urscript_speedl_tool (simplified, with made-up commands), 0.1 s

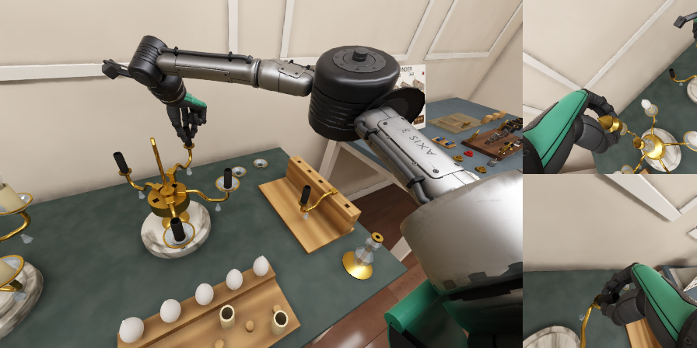R -180 292 502, 0 100 -2, 19 2 98, 11, tips 15 33 124, 24 58 126, 6 60 125, -10 43 56, -21 39 55. L -511 56 171, 0 100 0, 28 0 -96, 19, tips 15 -30 124, 24 -65 125, 5 -62 125, -10 -43 56, -22 -42 51. Base. Head -29 32. Camera 519, 5 63 77, 100 -7 0

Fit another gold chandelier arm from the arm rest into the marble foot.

right: speedl(in_tool([-0.003, 0.003, 0.015, 0.04, -0.01, 0.07]), a=5)
right: rq_move(255)
right: set_thumb([0.000, 0.000, 0.000])
right: set_index([0.000, 0.000, 0.000])
right: set_middle([0.000, 0.000, 0.000])
right: set_ring([0.000, 0.000, 0.000])
right: set_little([0.000, 0.000, 0.000])
left: speedl(in_tool([0.000, 0.000, 0.000, 0.00, 0.00, 0.00]), a=5)
left: rq_move(244)
left: set_thumb([0.000, 0.000, 0.000])
left: set_index([0.000, 0.000, 0.000])
left: set_middle([0.000, 0.000, 0.000])
left: set_ring([0.000, 0.000, 0.000])
left: set_little([0.000, 0.000, 0.000])
set_base([0.000, 0.000, 0.00])
set_head([0.00, 0.00])
